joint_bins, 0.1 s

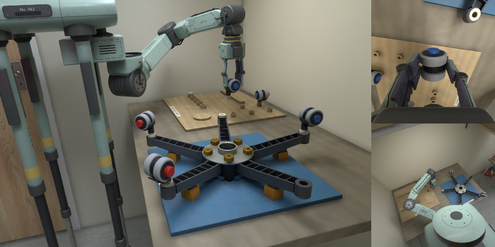R joints -51 113 71 111 -119 -98 16, 626 -78 188, 0 0 -100, -99 -13 0, 49. Torso joints 595. Base. Camera 181 -1066 419, 23 91 -35, 96 -26 -6

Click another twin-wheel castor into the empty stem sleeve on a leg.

131 128 125 131 126 127 97 84 128 128 128 128
